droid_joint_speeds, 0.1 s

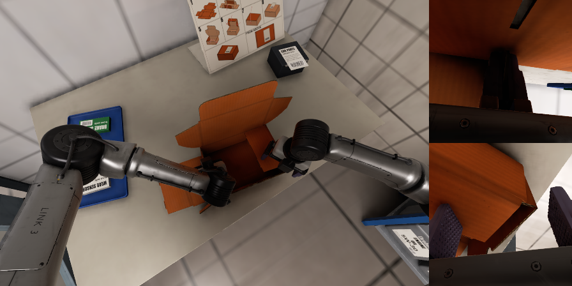R joints 44 54 -62 126 62 -92 100, 395 -227 93, 5 6 -100, -59 -81 -8, 94. L joints 73 9 -117 108 31 -93 -51, 433 2 24, 62 16 -77, -25 97 0, 3. Torso joints 350. Base. Head -6 66. Camera 220 -6 677, 41 -4 -91, -11 -99 0

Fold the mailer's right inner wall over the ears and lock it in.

[-0.10, 0.08, 0.02, 0.04, -0.07, 0.21, -0.11, 0.00, 0.00, 0.00, 0.00, 0.00, 0.00, 0.00, 0.00, 1.00, -0.001, 0.000, 0.000, 0.00, 0.00, 0.00]
